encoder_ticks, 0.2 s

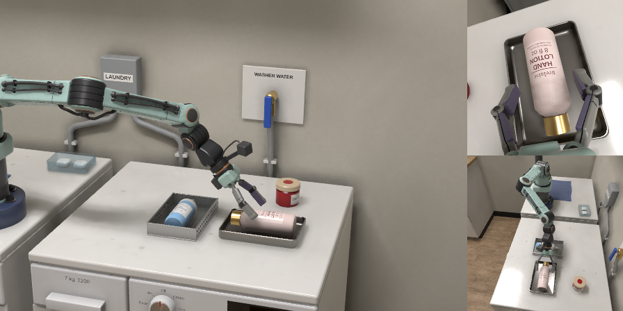R joints -74 -81 -116 73 45 -22 147, 99 -594 58, -1 -69 -72, -100 1 0, 65. Camera -1394 -932 750, 91 24 -35, 26 -97 2
1207,1126,731,2883,2560,1798,3726,65

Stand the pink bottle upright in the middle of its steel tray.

1179,1092,689,2817,2509,1815,3704,65
